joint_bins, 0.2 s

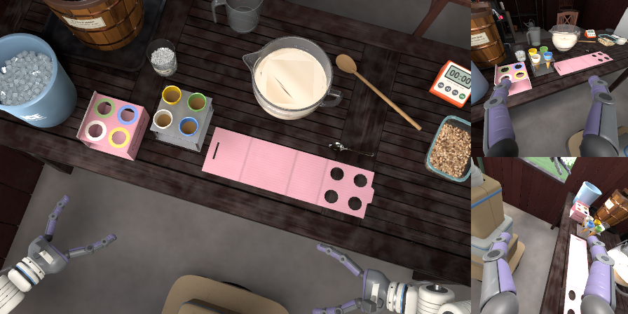R joints 48 50 -69 81 -52 38 90, 351 -169 314, -8 89 -44, 92 24 32, 126, tips 0 -74 146, 0 74 147. L joints -36 19 35 109 -47 6 113, 316 385 287, 87 -34 -36, -35 -94 4, 126, tips 0 75 146, 0 -74 147. Torso joints 712. Base. Camera 309 8 1389, 23 8 -97, 31 -95 -1

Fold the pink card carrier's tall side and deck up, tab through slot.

128 128 128 128 128 128 128 255 128 128 128 128 128 128 128 128 128 128 128 128 128 255 128 128 128 128 128 128 128 115 142 120
